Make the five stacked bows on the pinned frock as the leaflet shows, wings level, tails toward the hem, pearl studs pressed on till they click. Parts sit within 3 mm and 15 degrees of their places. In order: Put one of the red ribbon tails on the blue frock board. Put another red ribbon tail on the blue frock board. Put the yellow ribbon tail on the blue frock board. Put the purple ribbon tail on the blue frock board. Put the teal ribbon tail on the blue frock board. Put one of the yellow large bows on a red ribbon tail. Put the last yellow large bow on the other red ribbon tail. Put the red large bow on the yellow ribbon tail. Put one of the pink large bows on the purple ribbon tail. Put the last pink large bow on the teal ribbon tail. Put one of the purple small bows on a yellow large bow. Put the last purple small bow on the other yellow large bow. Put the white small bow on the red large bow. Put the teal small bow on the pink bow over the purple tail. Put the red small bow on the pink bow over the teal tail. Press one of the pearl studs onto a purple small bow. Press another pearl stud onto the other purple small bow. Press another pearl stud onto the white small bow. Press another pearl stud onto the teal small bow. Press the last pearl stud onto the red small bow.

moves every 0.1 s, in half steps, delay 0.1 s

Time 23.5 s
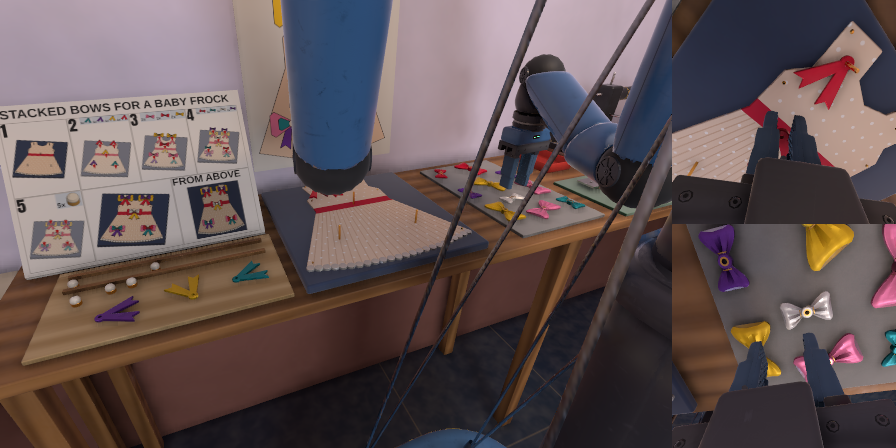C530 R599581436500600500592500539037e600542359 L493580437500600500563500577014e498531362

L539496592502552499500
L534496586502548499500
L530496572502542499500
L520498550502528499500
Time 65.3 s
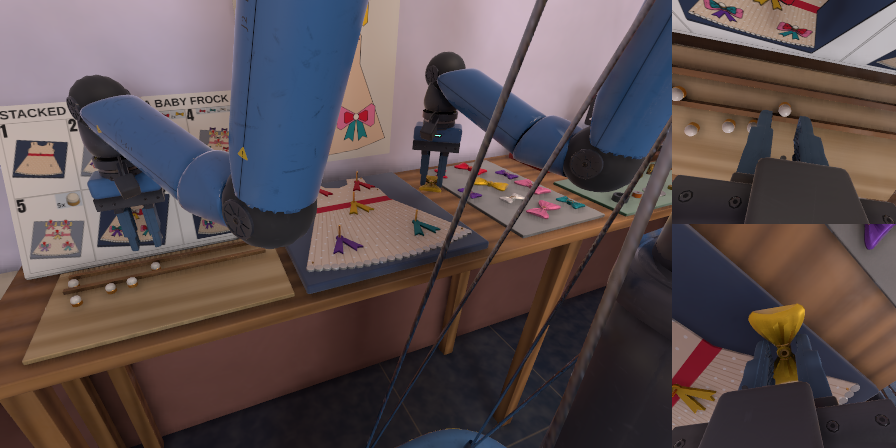C530 R546580436501600500593499464025e591540373 L418581376500600500593500536024e481539331

R402498520500548500500
R402498520500550500500
R402498522501546502500
R402500522501544502500
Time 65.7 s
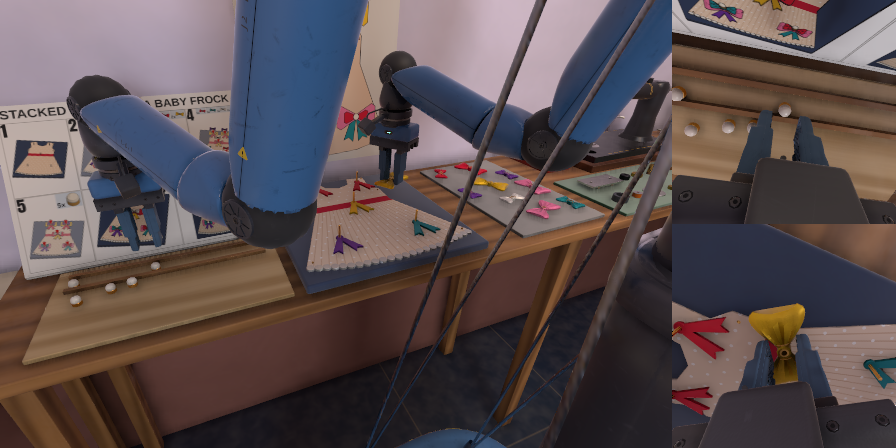C530 R527580440501600500577499436025e581537381 L418581376500600500593500536024e481539331

R402500522501544502500
R404498521501544502500
R412498519501540502500
R424498516501536502500
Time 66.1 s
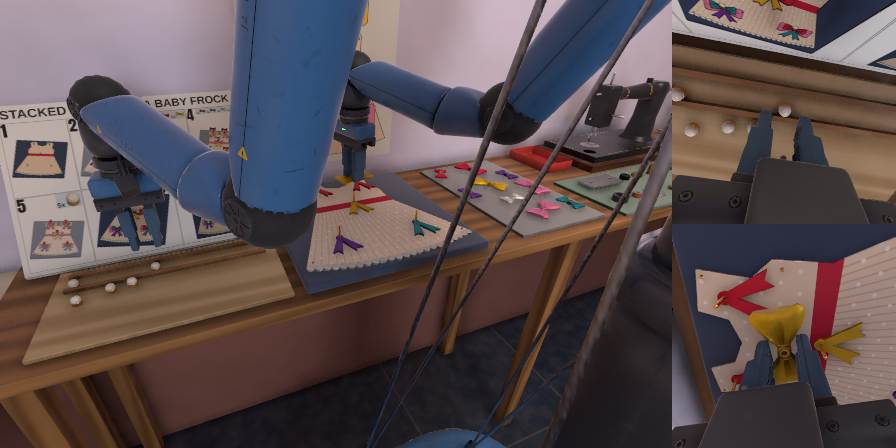C530 R506579444501600500551499414025e566530391 L418581376500600500593500536024e481539331

R446498511501526502500
R468500508501514502500
R488500503501506502500
hold
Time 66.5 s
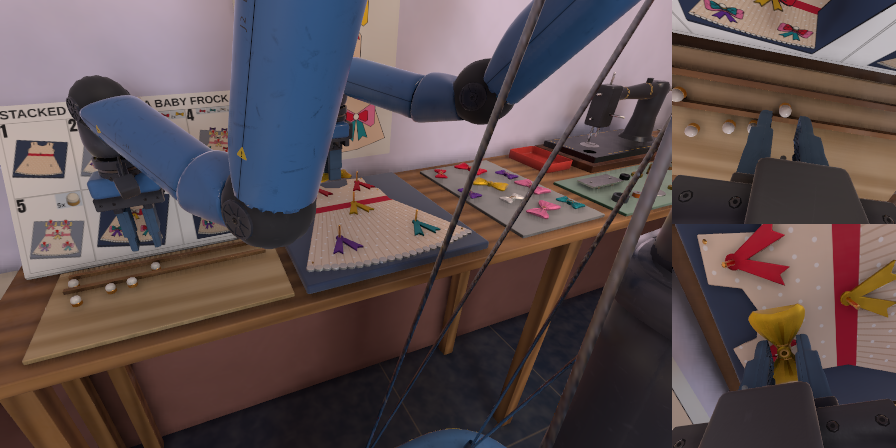C530 R495579447500600500536500407025e557523396 L417581376500600500593500536024e481539331

hold
hold
R491500504
R480502509
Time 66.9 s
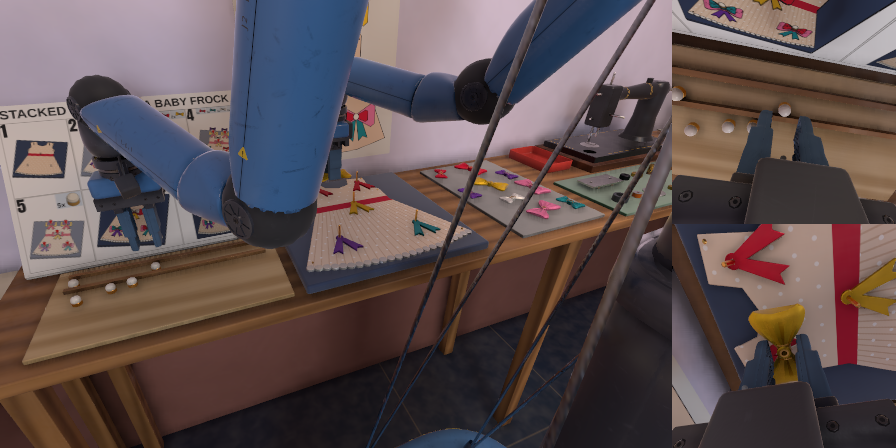C530 R495579447500600500536500407025e557523396 L418581376500600500593500536024e481539331

R468504516
R459504521
R462502517
R473502512
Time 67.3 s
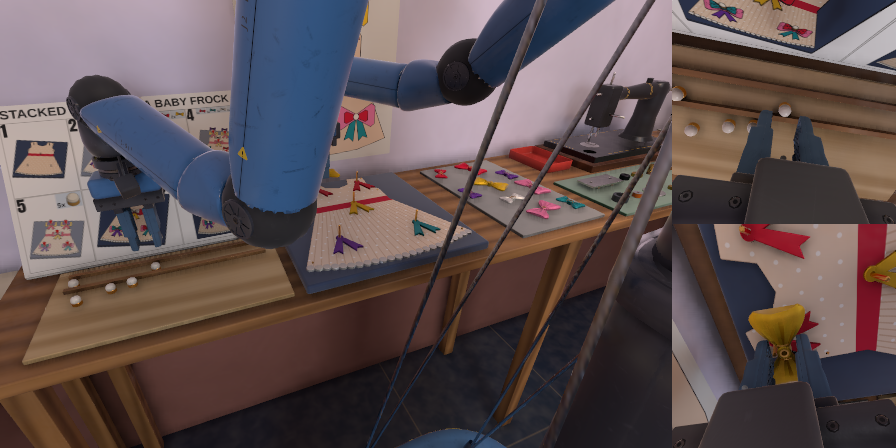C530 R487580451501600500536499407024e549514401 L417581376500600500593500536024e481539331

R485506507
R496508502
R502508499
R500506500
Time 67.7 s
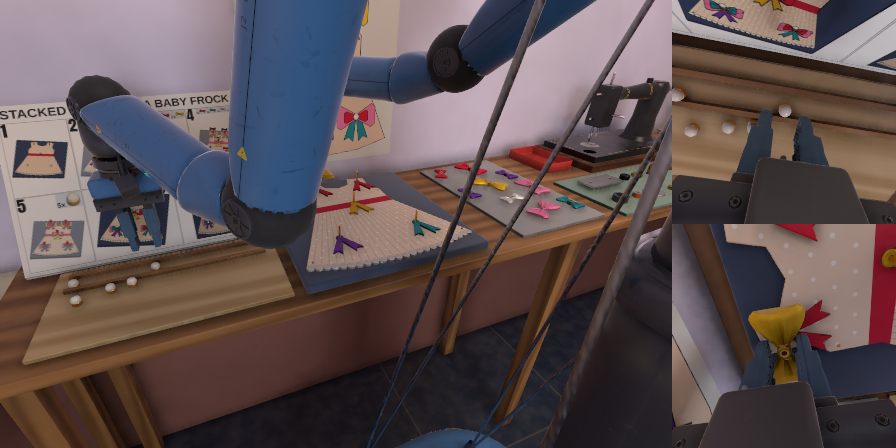C530 R485582452500600500536500407024e547512402 L418581376500600500593500536024e481539331

R500510500
R500516500
R500520500
R500520500
